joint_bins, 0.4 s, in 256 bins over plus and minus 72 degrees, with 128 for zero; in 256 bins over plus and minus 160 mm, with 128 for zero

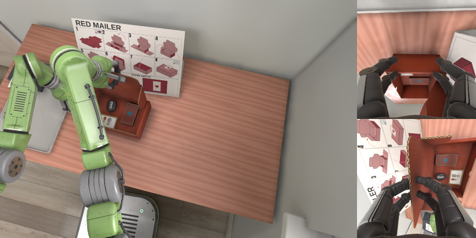R joints -21 13 59 52 123 128 -22, 630 -40 255, 40 -5 -92, -91 12 -40, 0, tips 18 -7 146, 18 6 145, -18 6 145, -18 -7 146. L joints 1 19 29 54 154 131 -51, 578 116 79, -4 -36 -93, 99 -13 1, 80, tips 19 48 146, 18 -48 147, -18 -50 146, -18 47 147. Torso joints 724. Base. Camera 289 -316 981, 29 4 -96, 15 -99 1

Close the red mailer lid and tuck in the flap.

115 93 112 176 129 66 171 0 128 128 128 128 129 129 128 129 129 128 128 128 128 128 128 128 128 128 128 163 128 128 128 128 128 128 128 129 128 128 129 128 128 128 128 128
